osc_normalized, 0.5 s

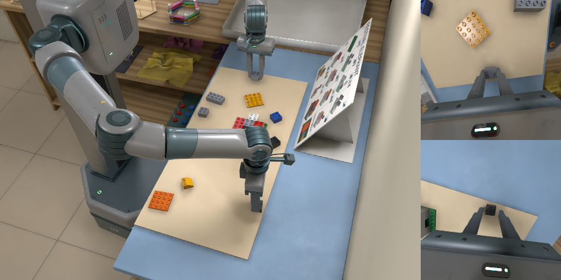R 749 -293 50, 0 0 -100, 25 -97 0, 46. L 529 244 31, 0 0 -100, -100 -9 0, 30. Camera 1011 -942 1142, -34 56 -76, 90 43 -8

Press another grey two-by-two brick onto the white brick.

[0.001, -0.003, 0.000, 0.000, 0.000, 0.000, 0.28, 0.215, -0.581, 0.198, 0.000, 0.000, 0.000, 0.68]
